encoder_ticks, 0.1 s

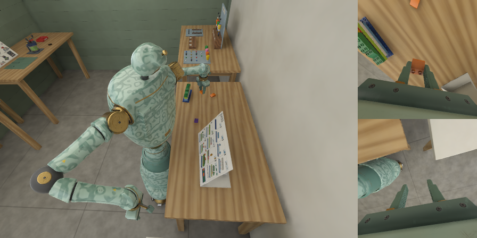R joints 37 95 -62 126 -126 74 166, 282 -432 178, 0 0 -100, 48 -88 1, 50. L joints -46 28 62 127 106 -130 96, 113 536 187, 2 0 -100, 94 -35 2, 31. Torso joints 393. Base. Camera 586 -487 1087, -39 54 -74, 83 55 -3
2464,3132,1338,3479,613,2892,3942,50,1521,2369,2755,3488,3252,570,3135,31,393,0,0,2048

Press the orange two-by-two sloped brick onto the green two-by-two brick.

2463,3131,1338,3478,612,2892,3942,50,1494,2239,2817,3489,3206,589,3145,1,394,0,0,2048
